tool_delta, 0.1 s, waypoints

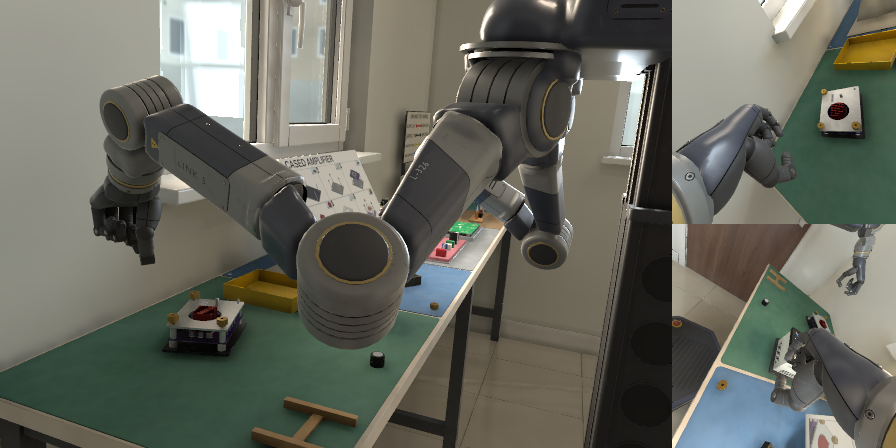R 147 283 1060, -6 100 -7, -54 -9 -83, 15, tips 17 26 107, 17 68 108, 6 43 74, -10 40 66, -22 39 60. L -251 219 730, 0 100 6, 51 6 -86, 15, tips 17 -26 107, 17 -68 108, 6 -44 74, -10 -40 66, -21 -39 59. Base. Camera 386, 1 21 98, 100 -5 0

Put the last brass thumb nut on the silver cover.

R512492512500502483501t500500500i500501500m500500500r500501499l501500500 L497500497500500499499t500500500i500499499m500501500r500500499l500500501 B500500500
